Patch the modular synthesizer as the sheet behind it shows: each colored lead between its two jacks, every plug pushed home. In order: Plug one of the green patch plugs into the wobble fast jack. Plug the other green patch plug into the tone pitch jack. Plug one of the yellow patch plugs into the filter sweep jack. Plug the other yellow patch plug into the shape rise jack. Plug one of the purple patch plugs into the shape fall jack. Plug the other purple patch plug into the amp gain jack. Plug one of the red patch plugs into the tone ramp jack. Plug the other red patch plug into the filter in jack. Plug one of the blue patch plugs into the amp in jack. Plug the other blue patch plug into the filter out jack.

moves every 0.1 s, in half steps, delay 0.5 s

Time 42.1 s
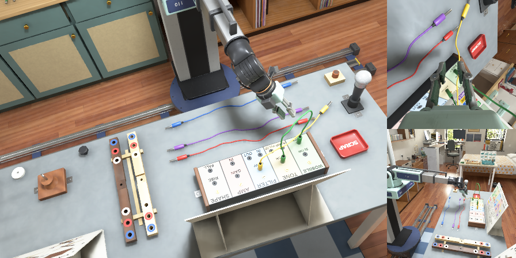C556 R549746422552584489581447475026e509696452

R563526525544514507500
R556528520544514510500
R552528516544514513500
R542530512544512516500
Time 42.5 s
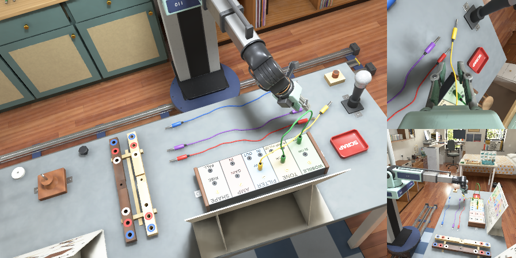C556 R562749429552585507578457454026e522698448

R537532509539512517500
R527534504531508514500
R517532503520506509500
R507520501510502504500
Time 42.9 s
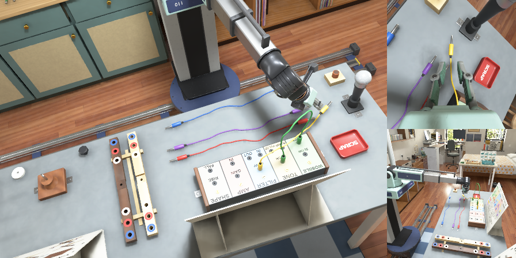C556 R573753433549583525574475438026e533702442

hold
hold
R500502500
hold
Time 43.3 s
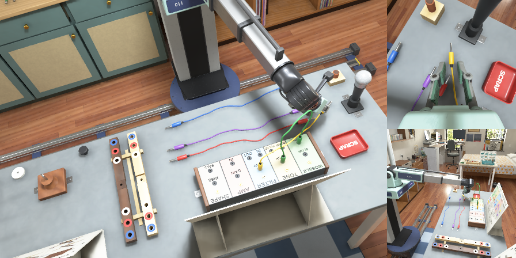C556 R579759434543580541571497430026e543709434

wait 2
R515526516500498500500
R529548527
R529554527
R517540514500498500500
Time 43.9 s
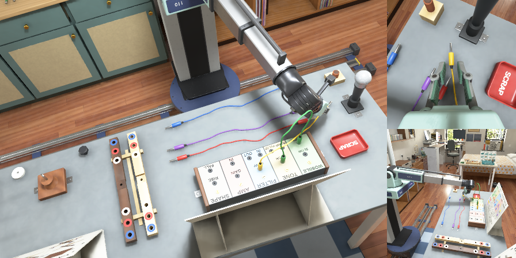C556 R580761435543580543571500429026e544712432

R504520504
R499510501
hold
R500502500500500500490
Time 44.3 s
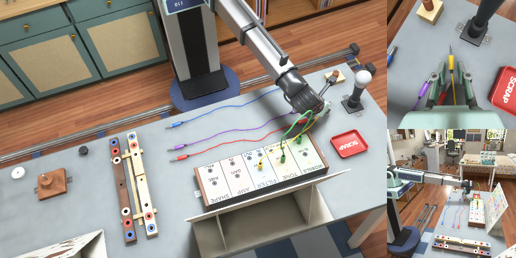C556 R583766438542580543571500430026e546715434

R500502500500500500490
R500502500500500500490
R500502500500500500484
hold
